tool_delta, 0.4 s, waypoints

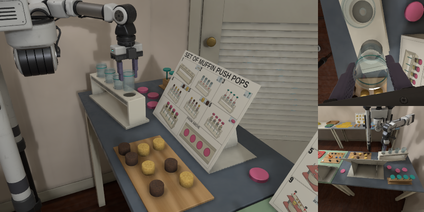R -118 356 961, 0 100 0, 82 0 58, 49. Base. Camera 550, 0 45 89, 100 0 0

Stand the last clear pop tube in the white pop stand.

R500501504500500500490 B500500500
